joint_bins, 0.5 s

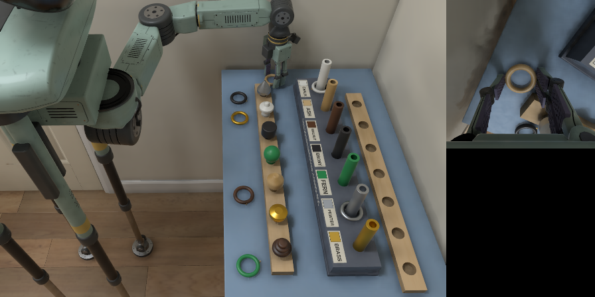R joints -84 94 87 85 86 93 -31, 660 382 20, 0 0 -100, 51 -86 0, 55. Torso joints 619. Base. Camera 475 -631 901, 1 62 -78, 100 -1 0

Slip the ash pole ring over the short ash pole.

134 145 114 121 113 144 131 96 128 128 128 128
